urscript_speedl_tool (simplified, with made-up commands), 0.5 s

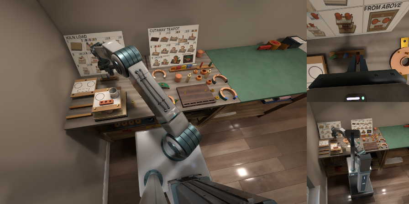R -335 586 622, -2 99 17, 99 0 16, 10. Base. Camera 1493, 0 86 52, 100 0 0

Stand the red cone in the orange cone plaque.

speedl(in_tool([-0.172, -0.021, -0.177, 0.00, 0.00, 0.00]), a=5)
rq_move(241)
set_base([0.000, 0.000, 0.000])
